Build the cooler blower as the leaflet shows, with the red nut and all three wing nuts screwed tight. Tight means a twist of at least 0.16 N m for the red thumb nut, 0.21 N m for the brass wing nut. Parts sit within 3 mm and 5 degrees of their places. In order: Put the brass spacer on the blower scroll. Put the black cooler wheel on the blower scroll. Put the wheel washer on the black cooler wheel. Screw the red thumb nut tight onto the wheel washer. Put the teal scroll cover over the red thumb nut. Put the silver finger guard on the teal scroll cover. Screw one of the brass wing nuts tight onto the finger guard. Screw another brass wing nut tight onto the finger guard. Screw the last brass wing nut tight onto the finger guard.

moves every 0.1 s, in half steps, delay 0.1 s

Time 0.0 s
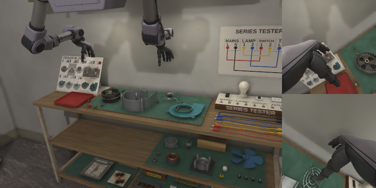C523 R527604630501600500544500590096t515488623i526605624m505606625r484606622l460602603e509542527 L399590643500600500457500410096t515512623i526395624m505394625r484394622l460398603e359544545

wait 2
R507502499501502498500
R518504495503508497500
R528508491506512496500
R539512487509516495500
R549514482511522494500
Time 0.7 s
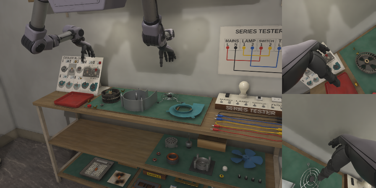C523 R532606628504600503551495586096t515488623i526605624m505606625r484606622l460602603e510543525 L399590643500600500457500410096t515512623i526395624m505394625r484394622l460398603e359543545

R560514478515526491500
R571512473517526490500
R576512468522528490500
R582508462527528488500
R584504458530528487500
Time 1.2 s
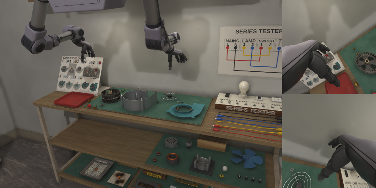C523 R551609621514597519569476569096t515488623i526605624m505606625r484606622l460602603e513548516 L399590643500600500457500410096t515512623i526395624m505394625r484394622l460398603e359543546

R588498454532526486500
R585490450537522486500
R579484445540516485500
R574480441543512486500
R565474441542506488500
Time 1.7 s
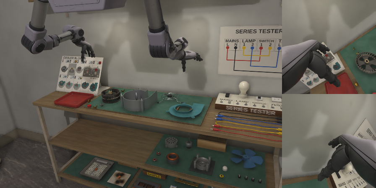C523 R573605609531583546574449543096t515488623i526605624m505606625r484606622l460602603e517554500 L399590643500600500457500410096t515512623i526395624m505394625r484394622l460398603e359543546

R554468443541498492500
R542464440540490494500
R527464440538484497500
R513464440534478502500
R503462440528470506500
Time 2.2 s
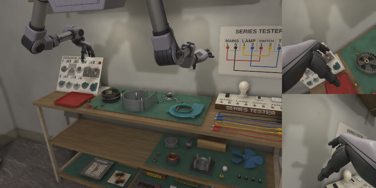C523 R582595595527562574569434530096t515488623i526605624m505606625r484606622l460602603e521557480 L399590643500600500457500410096t515512623i526395624m505394625r484394622l460398603e359543546

R492462439520464509500
R482462442512460512500e522490420
R474462445505458513500e522486425
R465462445496456514500
R463462444484454512500
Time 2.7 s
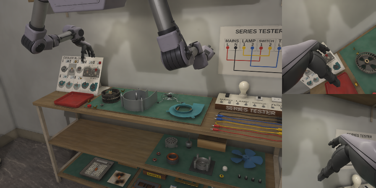C523 R576586580492556582561437548096t515488623i526605624m505606625r484606622l460602603e528554459 L399590643500600500457500410096t515512623i526395624m505394625r484394622l460398603e359544546

R461460441472454509500
R463460440463458505500
R467460435452462499500
R477460433447470492500
R488460433445480486500
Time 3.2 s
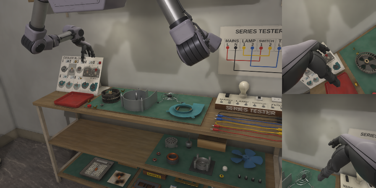C523 R566577562467581549539464585096t515488623i526605624m505606625r484606622l460602603e542542442 L399590643500600500457500410096t515512623i526395624m505394625r484394622l460398603e359543546

R498460436449490482500
R505456439453498477500
R509454445460504476500
R512454453467508476500
R513458460472510479500
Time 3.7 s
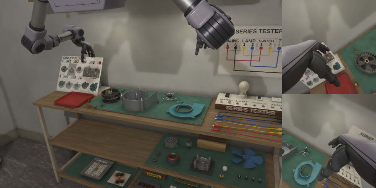C523 R568566545483598513535493593096t515488623i526605624m505606625r484606622l460602603e555528435 L399590643500600500457500410096t515512623i526395624m505394625r484394622l460398603e359543546

R513458466478510480500
R511464474486510483500
R508470482491508485500
R504478486493506490500
R503486493494504493500
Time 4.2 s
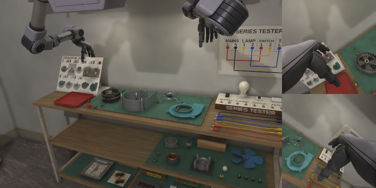C523 R571558538498600501542500591096t515488623i526605624m505606625r484606622l460602603e562519433 L399590643500600500457500410096t515512623i526395624m505394625r484394622l460398603e359544546

R502492496
hold
hold
hold
hold
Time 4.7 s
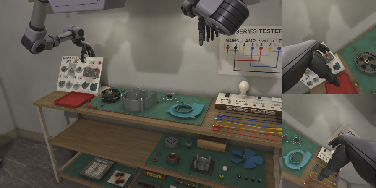C523 R571557537500600500543500590096t515488623i526605624m505606625r484606622l460602603e562520433 L399590643500600500457500410096t515512623i526395624m505394625r484394622l460398603e359544545

R500506500e501500498 L500506500
R500518500e503512499 L500516500e500516500
R500532500e503530499 L500532500e500532500
R500544500e493552501 L500544500e503544499
R500556500e476576505 L500556500e505548498
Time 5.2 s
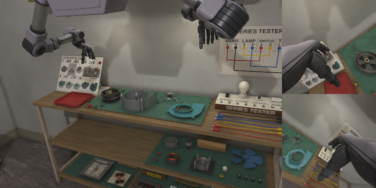C523 R571563537500600500543500590096t515488623i526605624m505606625r484606622l460602603e561526433 L399597643500600500457500410096t515512623i526395624m505394625r484394622l460398603e359549545

R500554500e479570504 L500554500e505548498
R500548500e491554500 L500548500e503546499
R502540501e502542501 L500540500e500542500
R500540500e504538500 L500540500e497542501
R497540501e504538500 L500540500e497542501
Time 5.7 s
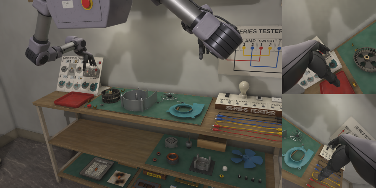C523 R571575537500600500543500590096t515488623i526605624m505606625r484606622l460602603e559540434 L399609643500600500457500410096t515512623i526395624m505394625r484394622l460398603e360561545

R500544500e498544499 L500544500e500544500
R500544500e498544499 L500544500e500544500
R500536500e510528498 L500536500e497540501
R500524500e526506496 L500524500e492534503
hold
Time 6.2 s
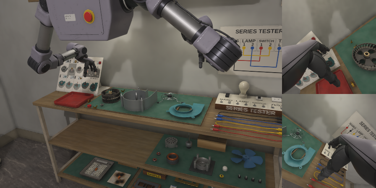C523 R571585537500600500543500590096t515488623i526605624m505606625r484606622l460602603e561548433 L399619643500600500457500410096t515512623i526395624m505394625r484394622l460398603e359572545

L500502500
hold
hold
hold
hold
Lm500510500r500504501
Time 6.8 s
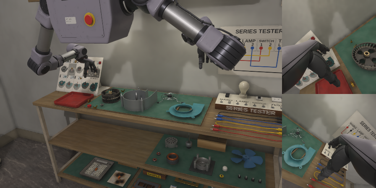C523 R571585537500600500543500590096t515488623i526605624m505606625r484606622l460602603e562548433 L399619643500600500457500410096t515512623i526395624m505394625r484394622l460398603e359572545

Lm500534493r502523499l503512505
Lm500554471r505557480l509542503
Li500501500m500547457r504558455l512561479
Lm500524463r502535451l509546455
Ll503518457
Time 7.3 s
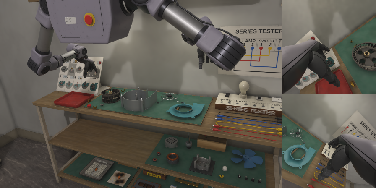C523 R571585537500600500543500590096t515488623i526605624m505606625r484606622l460602603e562548433 L399619643500600500457500410072t515512623i526396625m505455584r489460580l473461583e359572545

Li500499500m500502493
Lm500501495r500500495l500500493
L499504497501500503500t500498501i499507501r500500496l500500498
L498516490506496507500t500494501i499511501m500500498
L495534482511492516500t500491501i499511500
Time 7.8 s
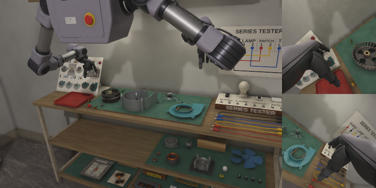C523 R571585538500600500543500590096t515488623i526605624m505606625r484606622l460602603e562548433 L398620643498600502458500409066t515510623i525403626m505457574r489460566l473462560e360573544

L491556470516488527500t500489501i499510500
L487576461523484537500t500489501i499510500
L485588456525482542500i499510500
L486592457524482544500t500496499i499510500
L487592459523484543500t500494499i499510500
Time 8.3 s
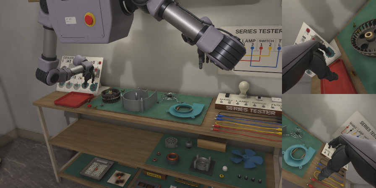C523 R571585537500600500543500590096t515488623i526605624m505606625r484606622l460602603e562548433 L394638634467593517470507405043t515496625i524419626m505457574r489460566l473462560e378584527

L492586464519488537500t500491499i500505500
L494568473512492527500t500491500i500505500
L497542488507496514500t500490500
L497522497504498506500t500499500
Lt500490499i499513498m500500498r500499498l500500498
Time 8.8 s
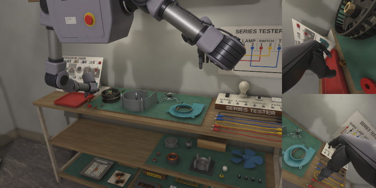C523 R571585537500600500543500590096t515488623i526605624m505606625r484606622l460602603e562548433 L391653629447582523475511404027t515484624i523427626m505457574r489460566l473462560e387586523

Lt499500500i500501500m500499500r500499500l500500499
Lt500497500m500500501
Lm500500501r500500501l500500501
hold
Li500499500
hold
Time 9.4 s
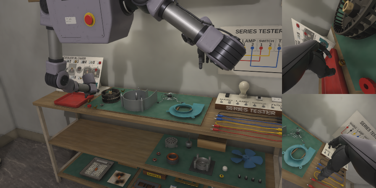C523 R571585537500600500543500590096t515488623i526605624m505606625r484606622l460602603e562548433 L391653629448582523475511404023t515480624i523428626m505456575r489460566l473462559e387586523

L500504500
L500518500
L500530500
L503536499
L502536501
L500532500
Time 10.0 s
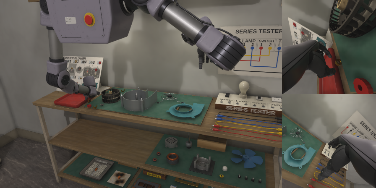C523 R571585537500600500543500590096t515488623i526605624m505606625r484606622l460602603e562548433 L392659629447582523475511404023t515480624i523428626m505456575r489460566l473462559e389586526

L498524499498500499500
L500518500
L500512500
L500506500
hold
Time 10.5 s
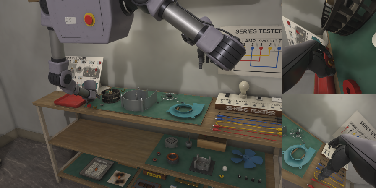C523 R571585537500600500543500590096t515488623i526605624m505606625r484606622l460602603e562548433 L392664629448582522475510404023t515480624i523428626m505456575r489460566l473462559e389586528

hold
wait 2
Lt500498500i500502500
Lt500494500i500506500
Lt500491500i499509500
Lt500490500i499510500
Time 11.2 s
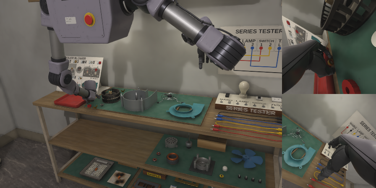C523 R571585537500600500543500590096t515488623i526605624m505606625r484606622l460602603e562548433 L392664629448582522475510404015t515474624i522433626m505456575r489460566l473462559e389586528

Lt500498499i500503499m500500499
Lt501494499i500507498m500500497r500500498l500500498
Lt501491498i499509497r500500497
Lt501491498m500500497r500500497l500500497
Lt501490497i499509497m500500497r500500497
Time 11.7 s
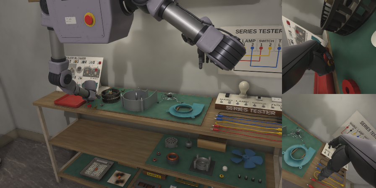C523 R571585537500600500543500590096t515488623i526605624m505606625r484606622l460602603e562548433 L392664628448582522475510404009t515471624i522437625m505456571r489460563l473462557e389586528

Lm500500497r500500497l500500498
Lt502491498m500500497r500500497l500500498
L500494500m500500497r500500497l500500498
L500478500
L501460498m500500497r500499497l500499498
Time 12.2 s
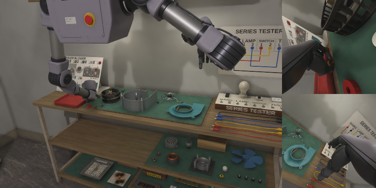C523 R571585537500600500543500590096t515488623i526605624m505606625r484606622l460602603e562548433 L391662629448582522475510404009t514471624i522437625m505456567r489460559l473462554e389586527

L503444497
L510434491498500495500
L524430480493498482500m500499498r500499499l500499498
L538432464487498470500
L551444455482498461500
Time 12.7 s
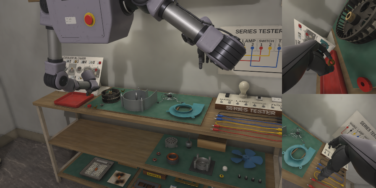C523 R571585537500600500543500590096t515488623i526605624m505606625r484606622l460602603e562548433 L397646624458589518477508403009t514471624i522437625m505455563r488458556l472461551e386585518

L558456447480498456500
L562470444480498452500
L563484441479498449500
L563494441479498449500
L563504442479498449500
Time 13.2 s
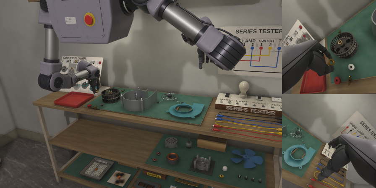C523 R571585537500600500543500590096t515488623i526605624m505606625r484606622l460602603e562548433 L414640608499600500480500402010t514471624i522437625m505455563r488458556l472460551e384584508

L561514442479498449500
L561524442480496447500
L560536443479496449500
L554548447481498454500
L545562459485498460500
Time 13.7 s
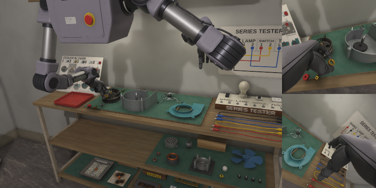C523 R571585537500600500543500590096t515488623i526605624m505606625r484606622l460602603e562548433 L432646593542589483479492403010t514471624i522437625m505455563r488458556l472460551e382582502

L532570466490498469500
L519564482493498482500
L508548492
L500526500
L498508499
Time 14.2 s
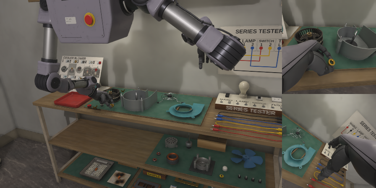C523 R571585537500600500543500590096t515488623i526605624m505606625r484606622l460602603e562548433 L437659588555581479479489403010t514471624i522437625m505455563r488458556l472460551e384583504

hold
hold
hold
L500510500
L500518500
L500520500
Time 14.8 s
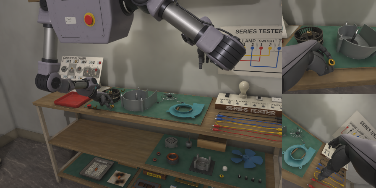C523 R571585537500600500543500590096t515488623i526605624m505606625r484606622l460602603e562548433 L437661588554581479479489403010t514471624i522437625m505455563r488458556l472460551e384583505

L500516500
L500512500
L500508500
Lt503490498r500499500l500499500
hold
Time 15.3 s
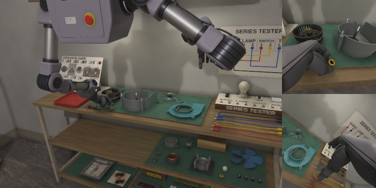C523 R571585537500600500543500590096t515488623i526605624m505606625r484606622l460602603e562548433 L437663588555581479479490403010t514471624i522438625m505455563r488457556l472460551e385583506

L499504497
hold
hold
L499504497498500499500t501495499i500504499
Lt500499500i500500501
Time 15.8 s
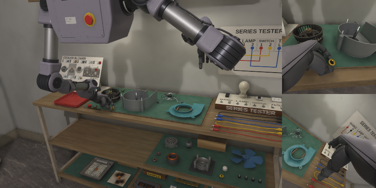C523 R571585537500600500543500590096t515488623i526605624m505606625r484606622l460602603e562548433 L437663588555581479479490403010t515472625i522438625m505455563r488457556l472460551e385583506

Lt500501500i500499500
R500500500
Lt500500499i500498500
Li500497500
Lt501504500i501493501m500500501
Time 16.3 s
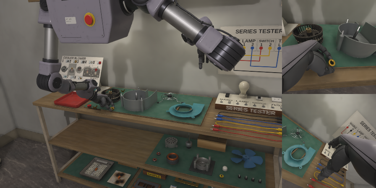C523 R571585537500600500543500590096t515488623i526605624m505606625r484606622l460602603e562548433 L437663588555581479479489403013t515474624i522438624m505455563r488457556l472460551e385583506

Lt501505500i501491501m500501505r500502504l500502504
Lt500503500i501489502m500500506r500501505l500501504
Li501488502m500500506r500501505l500501504
Lt500499500i501487502m500500506r500501505l500501504
Li501486502m500501505r500501504l500501504
